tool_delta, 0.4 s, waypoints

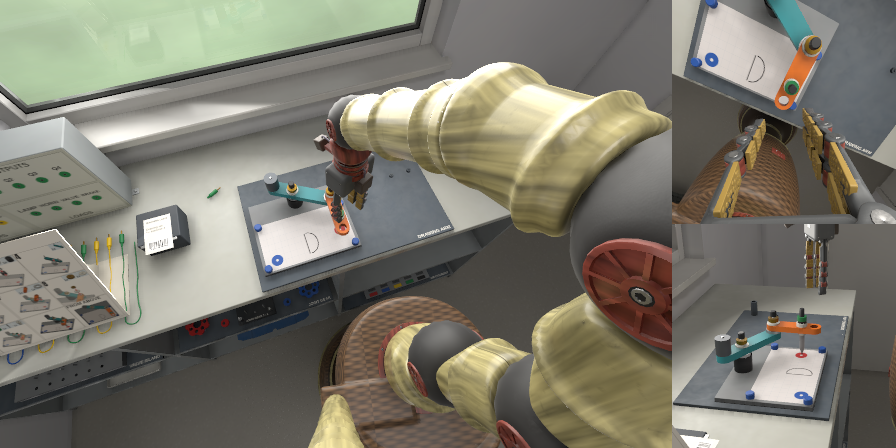R 28 638 356, 0 100 0, 69 0 72, 50. Camera 875, 0 90 44, 100 0 0

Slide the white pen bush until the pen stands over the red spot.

R456482473500499500500
